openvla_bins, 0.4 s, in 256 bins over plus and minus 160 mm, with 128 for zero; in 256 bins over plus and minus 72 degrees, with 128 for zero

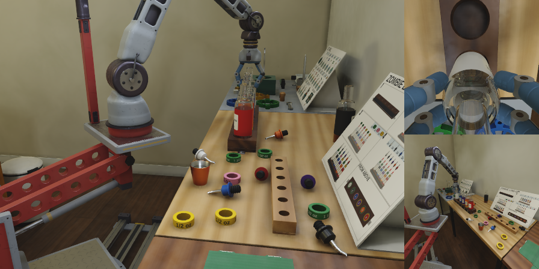R 198 -214 1464, 1 94 34, -98 -5 17, 44, tips 19 -30 146, 18 30 146, -18 30 146, -18 -30 146. Base. Camera 400, -1 -95 -31

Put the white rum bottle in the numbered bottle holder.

128 128 128 128 128 128 100 128 125 128 128 132 128 128 132 128 128 125 128 128 128 128
